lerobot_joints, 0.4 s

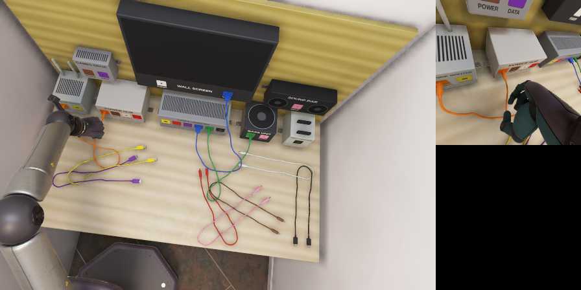R joints -20 49 -6 74 -11 44 74, 653 162 87, -14 35 -93, 65 -68 -35, 7, tips 17 32 106, 18 63 108, 7 43 74, -10 40 66, -22 39 59. Torso joints 620. Base. Camera 310 -265 1158, 33 -6 -94, 12 -99 11
{"j1.pos": -19.7, "j2.pos": 48.6, "j3.pos": -5.7, "j4.pos": 74.2, "j5.pos": -10.8, "j6.pos": 44.0, "j7.pos": 73.7, "grip.pos": 7, "thumb_x.pos": 17.4, "thumb_y.pos": 31.6, "thumb_z.pos": 106.2, "index_x.pos": 18.1, "index_y.pos": 62.9, "index_z.pos": 108.1, "middle_x.pos": 6.6, "middle_y.pos": 43.3, "middle_z.pos": 73.7, "ring_x.pos": -9.9, "ring_y.pos": 40.0, "ring_z.pos": 65.8, "little_x.pos": -21.7, "little_y.pos": 39.3, "little_z.pos": 59.1, "t1.pos": 620.0, "forward.pos": 0.0, "left.pos": 0.0, "turn_left.pos": 0.0}

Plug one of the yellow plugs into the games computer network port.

{"j1.pos": -14.3, "j2.pos": 47.2, "j3.pos": -3.7, "j4.pos": 77.3, "j5.pos": -18.0, "j6.pos": 39.6, "j7.pos": 53.7, "grip.pos": 7, "thumb_x.pos": 16.9, "thumb_y.pos": 31.4, "thumb_z.pos": 105.5, "index_x.pos": 18.1, "index_y.pos": 62.9, "index_z.pos": 108.0, "middle_x.pos": 6.6, "middle_y.pos": 43.3, "middle_z.pos": 73.9, "ring_x.pos": -10.0, "ring_y.pos": 40.8, "ring_z.pos": 64.9, "little_x.pos": -21.5, "little_y.pos": 39.4, "little_z.pos": 59.2, "t1.pos": 620.0, "forward.pos": 0.2, "left.pos": 0.0, "turn_left.pos": 0.0}
